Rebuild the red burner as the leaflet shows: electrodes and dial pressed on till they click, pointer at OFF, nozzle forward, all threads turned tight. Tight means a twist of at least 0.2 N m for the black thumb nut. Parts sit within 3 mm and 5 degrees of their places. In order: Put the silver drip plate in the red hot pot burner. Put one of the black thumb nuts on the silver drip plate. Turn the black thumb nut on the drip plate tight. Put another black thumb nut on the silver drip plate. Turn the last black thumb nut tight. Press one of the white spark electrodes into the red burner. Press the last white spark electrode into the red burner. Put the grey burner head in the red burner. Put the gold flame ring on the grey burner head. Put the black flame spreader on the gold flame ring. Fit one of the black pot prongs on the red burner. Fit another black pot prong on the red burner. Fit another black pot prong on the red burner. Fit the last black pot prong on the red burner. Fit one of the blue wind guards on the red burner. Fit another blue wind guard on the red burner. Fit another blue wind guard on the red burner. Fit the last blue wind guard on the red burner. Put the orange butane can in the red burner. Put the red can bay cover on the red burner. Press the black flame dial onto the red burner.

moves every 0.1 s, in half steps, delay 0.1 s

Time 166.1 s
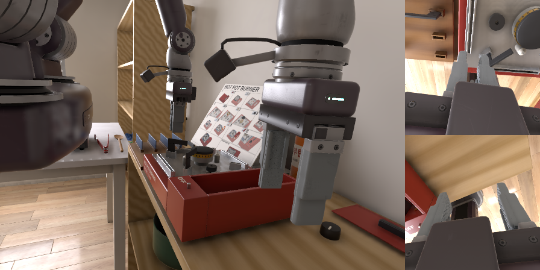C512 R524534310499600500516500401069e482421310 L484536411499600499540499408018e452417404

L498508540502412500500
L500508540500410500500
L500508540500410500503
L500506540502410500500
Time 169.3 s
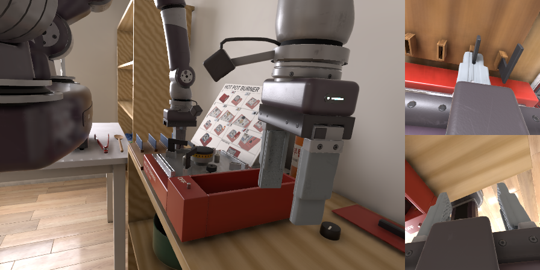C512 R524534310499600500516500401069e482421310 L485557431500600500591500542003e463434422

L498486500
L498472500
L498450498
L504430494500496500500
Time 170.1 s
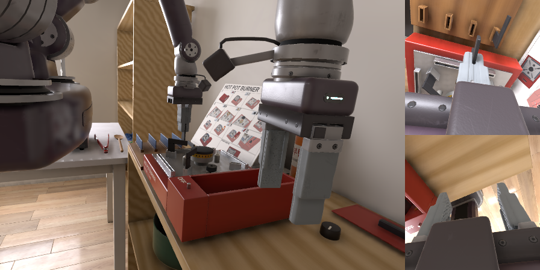C512 R524534310499600500516500401069e482421310 L489538425501600500586499551003e455422414

L572476413498458500500
L574480411498458500500
L576482411498456498500
L574484411498456498500
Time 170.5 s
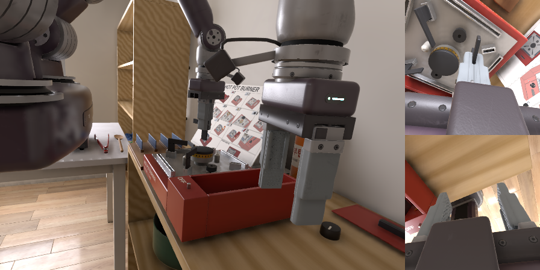C512 R524534310499600500516500401069e482421310 L505533407500600500566500575003e459422403

L570486413498458498500
L564492421500462500500
L549514442500472500500
L530534465498482498500
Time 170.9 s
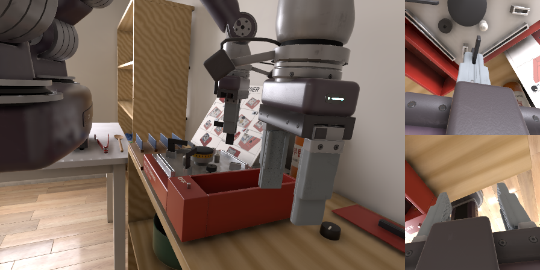C512 R524534310499600500516500401069e482421310 L520531389499600501541500591003e466428393

L513538483
L502530494
L498514500
hold
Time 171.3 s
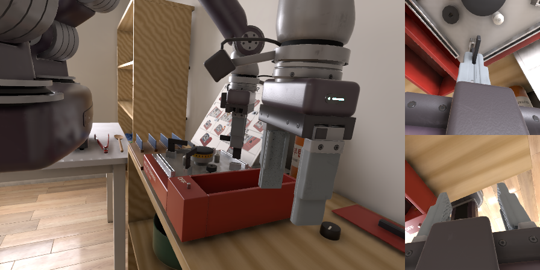C512 R524534310499600500516500401069e482421310 L523538386500600500536500593003e471434390

hold
L498504500
L498510498
L498508500
L496504500
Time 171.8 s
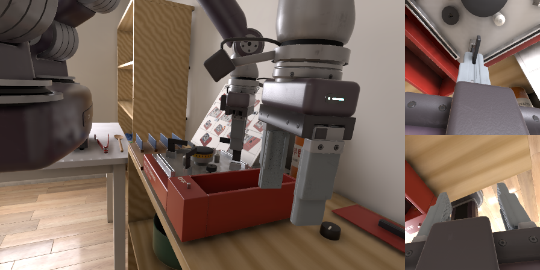C512 R524534310499600500516500401069e482421310 L523540386500600500536500593003e472435390

L496504500
L496504502
L496504502
L496504500
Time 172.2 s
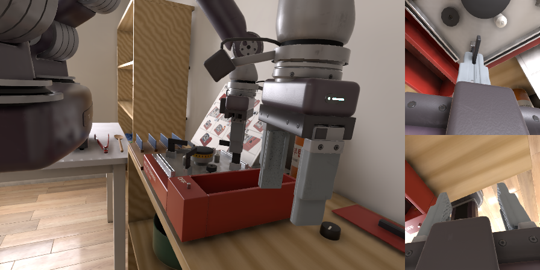C512 R524534310499600500516500401069e482421310 L523541386500600500536500593003e472436390

hold
hold
L498498502
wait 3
L498504500
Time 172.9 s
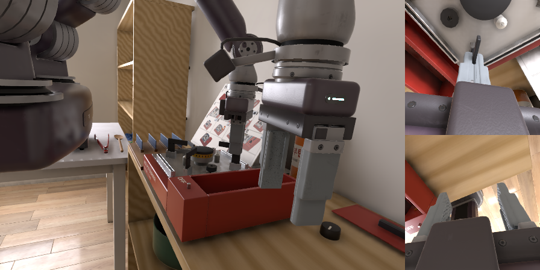C512 R524534310499600500516500401069e482421310 L523542386500600500536500593003e473436390

L498512500500500498500
L498514500
L498512502500500496500
hold
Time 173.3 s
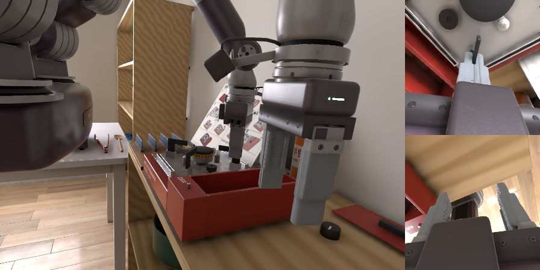C512 R524534310499600500516500401069e482421310 L523544386501600500536500593003e473437390

hold
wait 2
L496500500500500500512
hold
hold
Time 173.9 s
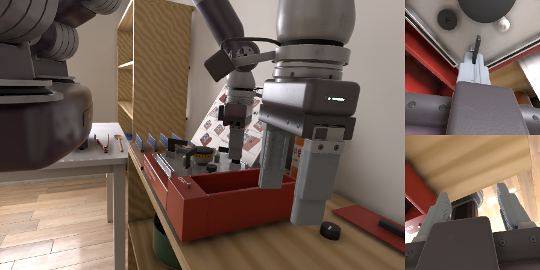C512 R524534310499600500516500401069e482421310 L523545386502600500536499593005e473438390

L498498502
L498492502
L498480502
L496464504
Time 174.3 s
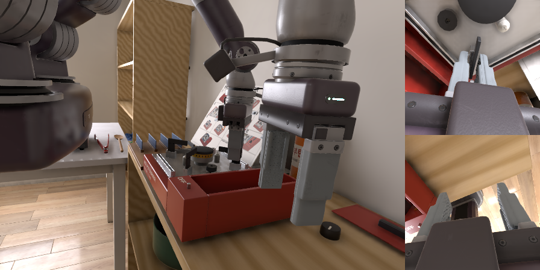C512 R524534310499600500516500401069e482421310 L523545386502600500536499593015e473437390

L494448508500502500500
L483454527500512500500
L467480561500528500500
L454500586500538502503
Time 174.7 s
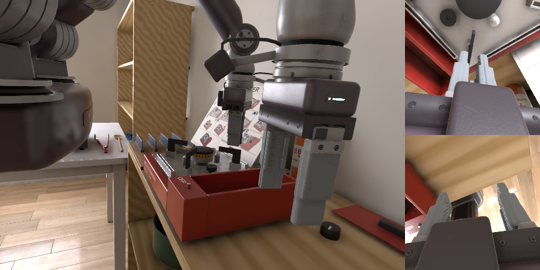C512 R524534310499600500516500401069e482421310 L521536389502600500540499592015e469431392

L445508598500542502500
L443510602500544502500
L441512601502546502500
L441512601502546500503
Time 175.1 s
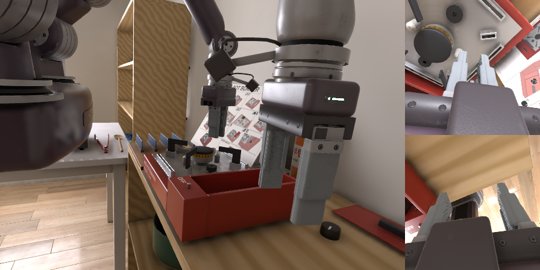C512 R524534310499600500516500401069e482421310 L510537409501600499566500575018e465427403

L441512601502546500500
L448518590502540502500
L459532570502532502500
L472540545502522502500
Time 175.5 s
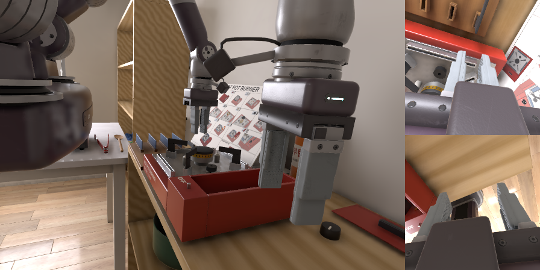C512 R524534310499600500516500401069e482421310 L499541430501600499587500550021e460427416

L487534521502510500500
L496522506
hold
L498500500
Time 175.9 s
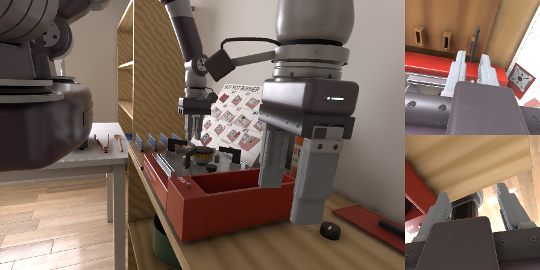C512 R524534310499600500516500401069e482421310 L495548436500600499591500541021e462431421

hold
hold
L498512502
L498524502
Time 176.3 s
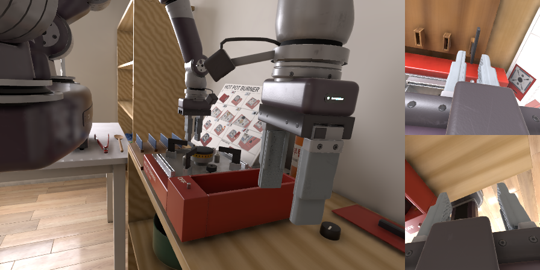C512 R524534310499600500516500401069e482421310 L495548436500600500591500541021e462432421

L498532500
L498534500
L498524500
L498512500500500500479
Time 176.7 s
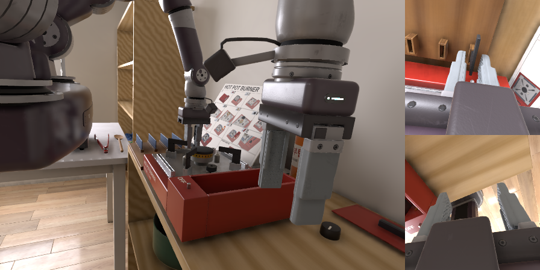C512 R524534310499600500516500401069e482421310 L495556436500600500591500541021e465436423

L498504498
hold
hold
L498498500
L498488500
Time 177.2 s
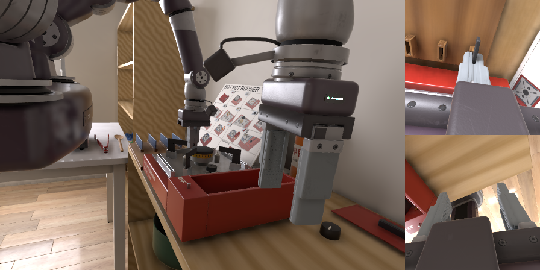C512 R524534310499600500516500401069e482421310 L495557436500600500591500541003e466438423

L498474500
L498460500500502500500
L498452500500504500500
L500454496500514500500
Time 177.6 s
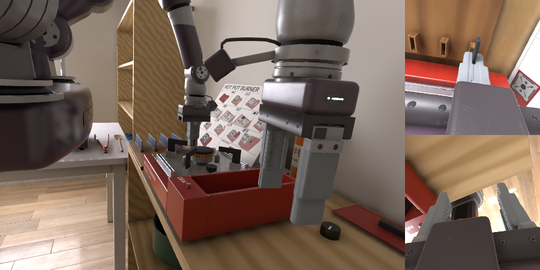C512 R524534310499600500516500401069e482421310 L495552436500600500592500540003e464434422

L502460494500528500500
L504468492500542500500
L506476490500554500500
L509484484500570500500
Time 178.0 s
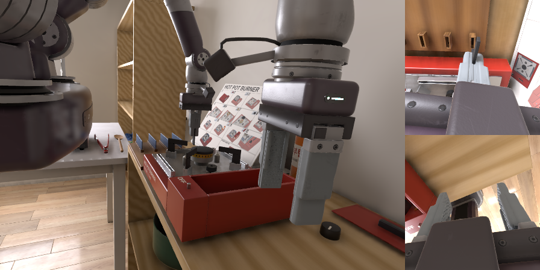C512 R524534310499600500516500401069e482421310 L496543435500600500598500521003e460428419

L511488482500582500500
L511490482500588500500
L509490482498590500500
L509490482498588500500
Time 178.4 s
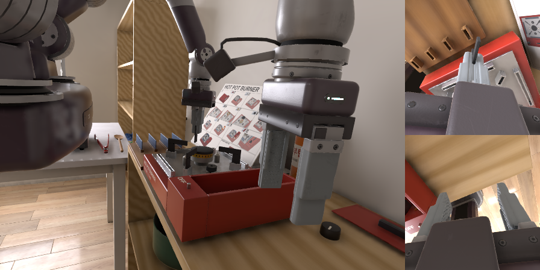C512 R524534310499600500516500401069e482421310 L499540432500600500593500462003e460427416

L511490482500588500500
L511492482500590500500
L511492482500590500500
L511490482500590498500
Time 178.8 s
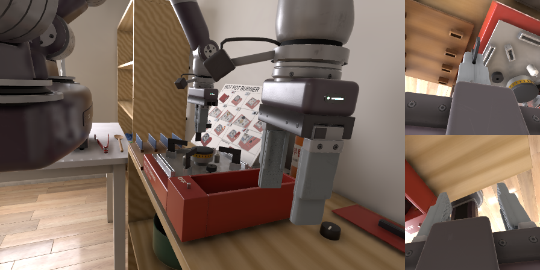C512 R524534310499600500516500401069e482421310 L501539428500600500548500412003e461427414

L509490482500590498500
L509492482500590500500
L511492482500590500500
L511490482500588500500
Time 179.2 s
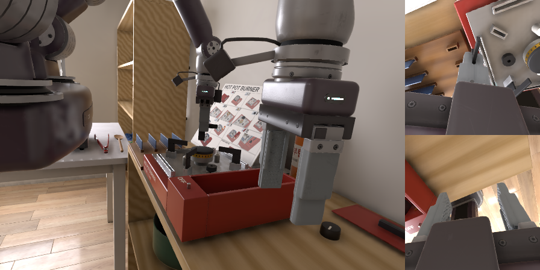C512 R524534310499600500516500401069e482421310 L504537424500600500480500402003e461426411

L511490482500588500500
L509492482498590500500
L509492482498590500500
L511490482500590498500
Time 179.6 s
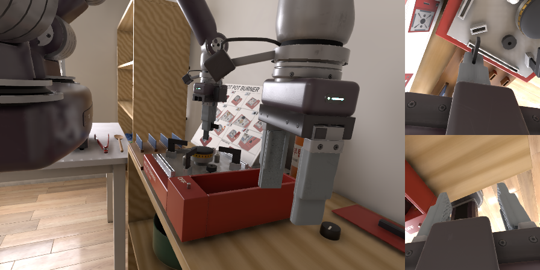C512 R524534310499600500516500401069e482421310 L506535420500600500423500436003e462426409

L511490482500590498500
L509492482500586500500
L509494484500578500500
L507504488500564498500
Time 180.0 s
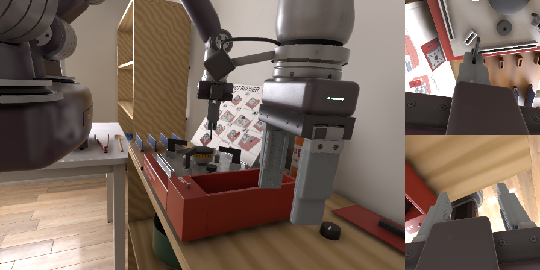C512 R524534310499600500516500401069e482421310 L509534416500600500400500499003e462426407

L504514492500546498500
L500520496500524500500
L498522498498508500500
L498514500
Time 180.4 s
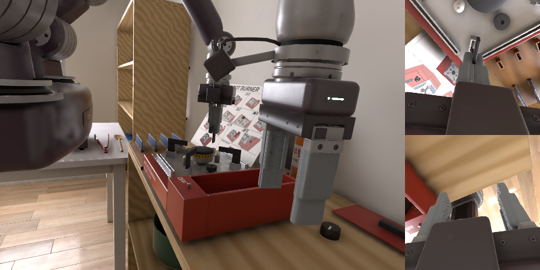C512 R524534310499600500516500401069e482421310 L511537414500600500406500534003e464428406

L498502500500500498500
hold
hold
L496502498500502502500
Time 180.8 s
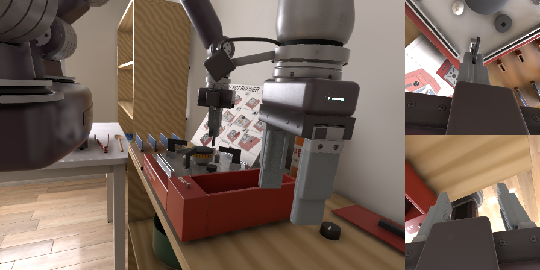C512 R524534310499600500516500401069e482421310 L511538414501600500406501535003e465429406

L496506496
L498506496
L498504498
L498504498
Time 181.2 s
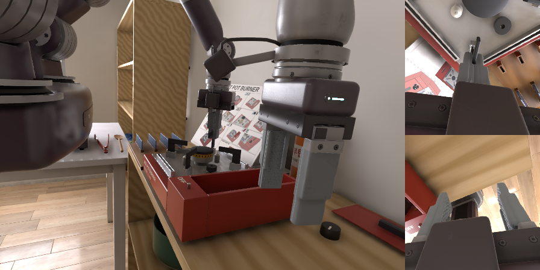C512 R524534310499600500516500401069e482421310 L510540413500600500407500536003e466430406

hold
L498504500
L498504500
L498502500
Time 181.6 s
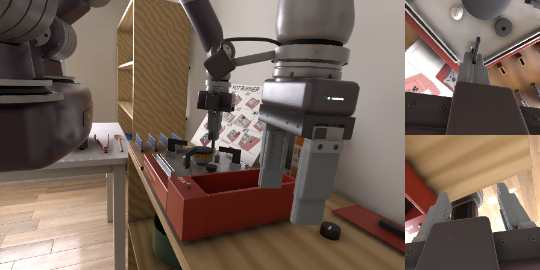C512 R524534310499600500516500401069e482421310 L510541413500600500407500536003e466431406

hold
hold
L498504502
L498512502502500500500
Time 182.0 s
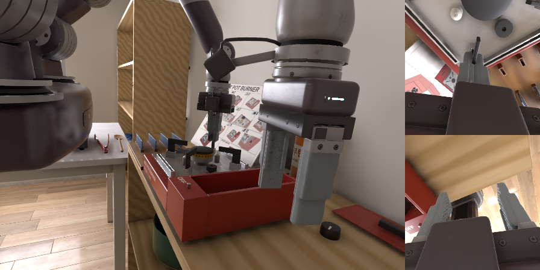C512 R524534310499600500516500401069e482421310 L510542413500600500407500536003e466431406

L498514502
L498512500502500498500
L496506500
hold
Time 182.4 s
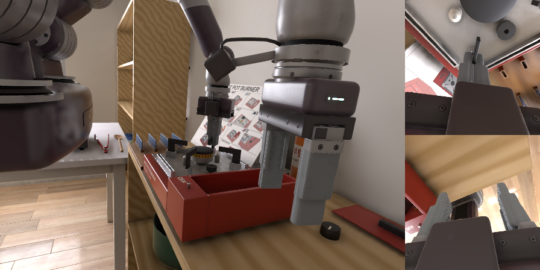C512 R524534310499600500516500401069e482421310 L510545413500600501407500536003e468433405

hold
hold
L498498500500500500512
hold
hold
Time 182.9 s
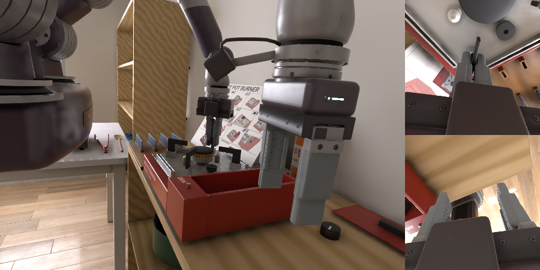C512 R524534310499600500516500401069e482421310 L510545413500600501407500536015e468433405

hold
L498496500
L498486500
L498472502
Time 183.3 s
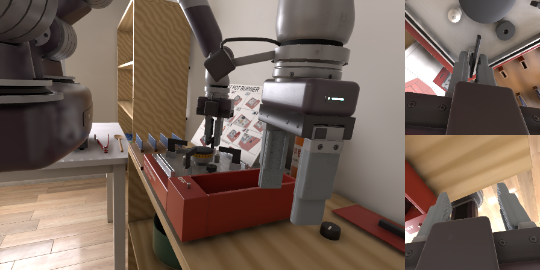C512 R524534310499600500516500401069e482421310 L510544413500600501407500536015e468433405

L494456508500498500500
L487450521500494500500
L472470551500482500500
L456500582500472500503
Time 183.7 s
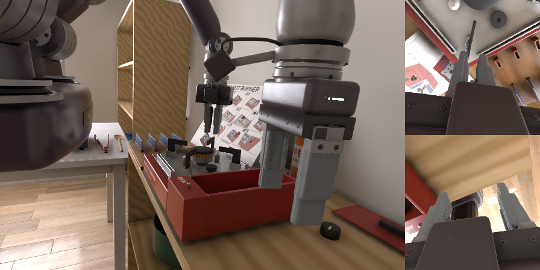C512 R524534310499600500516500401069e482421310 L509535416501600501405500533015e463427406

L447516600500468500500
L445520606500466500500
L443520606500466502500
L443520606500466502500
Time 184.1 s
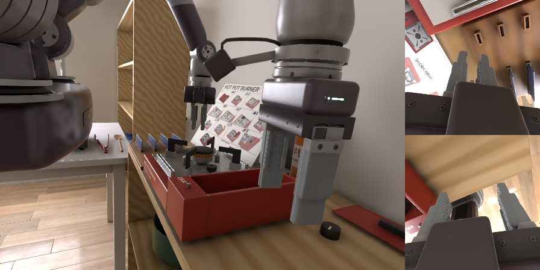C512 R524534310499600500516500401069e482421310 L498539438500600500400500508018e459427418

L443520606502466500500
L443520606502464500503
L443520608502464500500
L445520606502466502500
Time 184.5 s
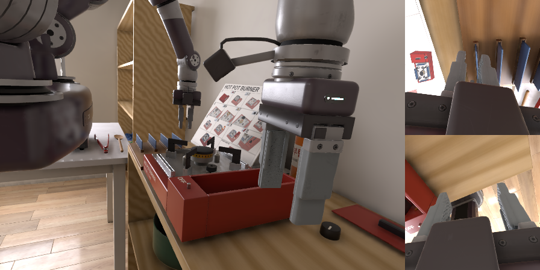C512 R524534310499600500516500401069e482421310 L486543461500600499402500482021e453431432

L450520594500470502500
L456522578502474500500
L474524551502484500500
L489524522502492500500
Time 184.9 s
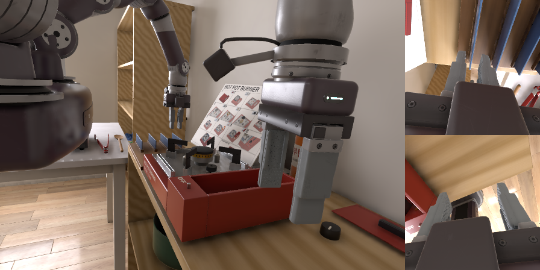C512 R524534310499600500516500401069e482421310 L476548481500600499408500462021e448437445

L496516504
hold
hold
hold
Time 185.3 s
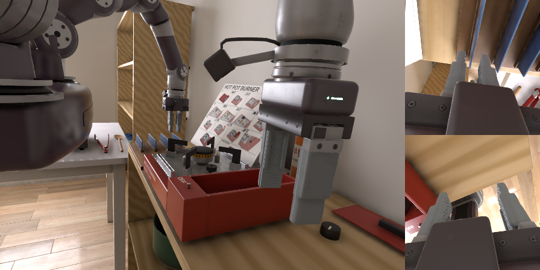C512 R524534310499600500516500401069e482421310 L475551482500600499408500460021e448440448

L500510498
L502522496
L502532496
L500534496
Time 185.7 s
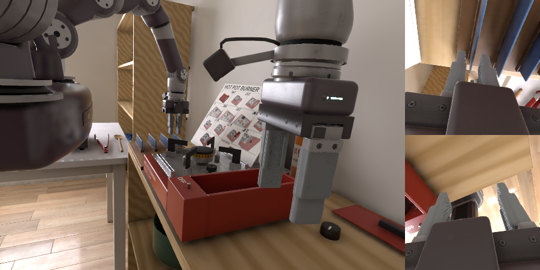C512 R524534310499600500516500401069e482421310 L476555482500600499408499460021e449442448

L498524498
L498512498500500500479
L498504498
hold
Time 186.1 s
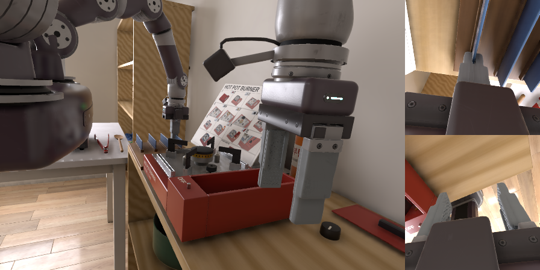C512 R524534310499600500516500401069e482421310 L476560481499600499408499460002e450446450

hold
L500498500
L500488500
L500476498
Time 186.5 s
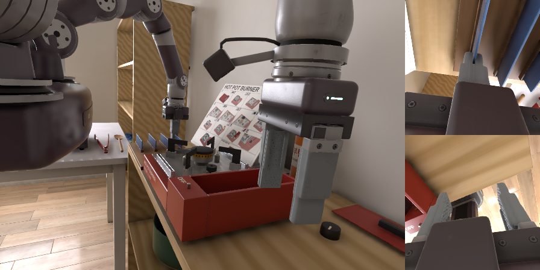C512 R524534310499600500516500401069e482421310 L476559482499600499408499460002e450446450

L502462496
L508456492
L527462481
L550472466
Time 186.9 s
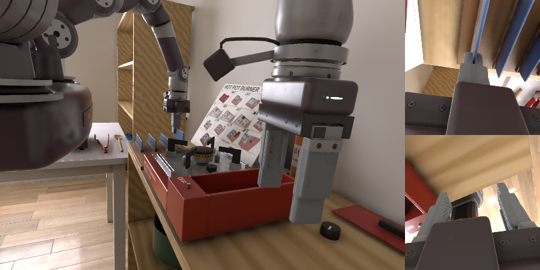C512 R524534310499600500516500401069e482421310 L477552480500600500408500460002e449441447

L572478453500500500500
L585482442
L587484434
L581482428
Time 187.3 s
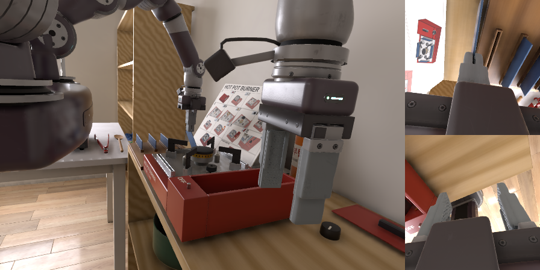C512 R524534310499600499516500401069e482421310 L494548469499600500409499460002e456440440

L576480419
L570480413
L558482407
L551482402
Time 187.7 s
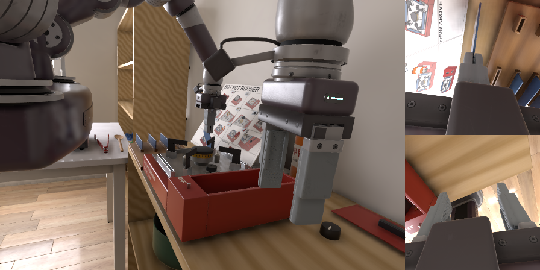C512 R524534310499600499516500401069e482421310 L510544451499600500409499460002e465439429

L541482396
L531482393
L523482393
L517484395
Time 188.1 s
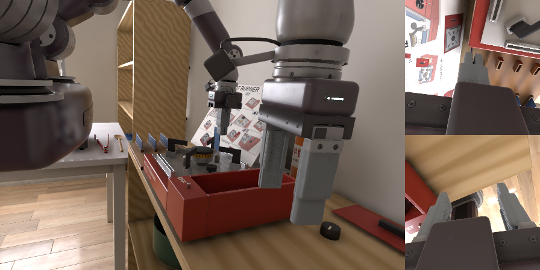C512 R524534310499600500516500401069e482421310 L519540429500600500409500460002e469437415

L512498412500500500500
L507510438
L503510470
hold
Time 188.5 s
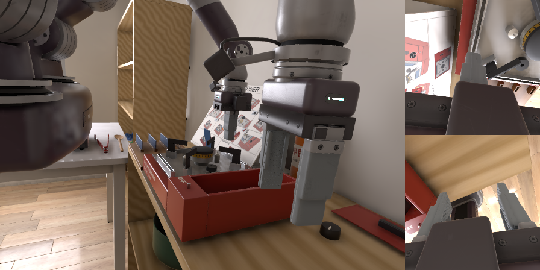C512 R524534310499600500516500401069e482421310 L522540412500600501409500460000e471436405

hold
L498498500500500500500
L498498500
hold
